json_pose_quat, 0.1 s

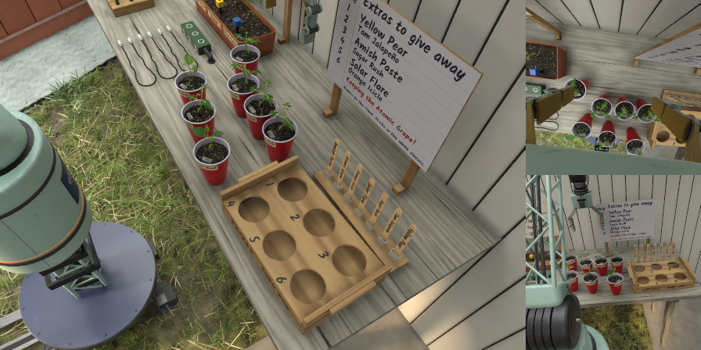R 806 -13 1077, 0 0 -100, 0 -100 0, 176. Base. Camera 291 -800 1672, 29 52 -80, 87 -48 1
{"arm": {"position": [0.806, -0.013, 1.077], "rotation": [0.000, 1.000, 0.000, 0.000], "gripper": 0.176}, "base": [0.000, 0.000, 0.000]}

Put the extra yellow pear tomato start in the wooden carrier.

{"arm": {"position": [0.803, -0.015, 1.076], "rotation": [0.000, 1.000, 0.009, 0.000]}}
